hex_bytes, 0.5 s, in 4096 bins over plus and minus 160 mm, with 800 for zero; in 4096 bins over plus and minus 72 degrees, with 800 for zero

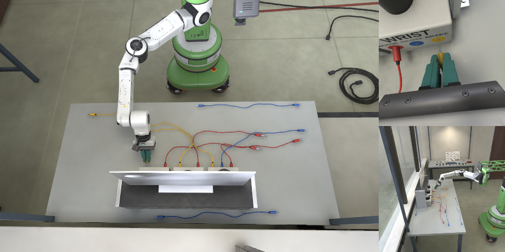R -251 1123 306, -1 82 -57, -100 0 1, 11. Base. Camera 1181, -4 92 39, 100 4 0

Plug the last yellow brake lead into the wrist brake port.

820809825804805803FED800800800
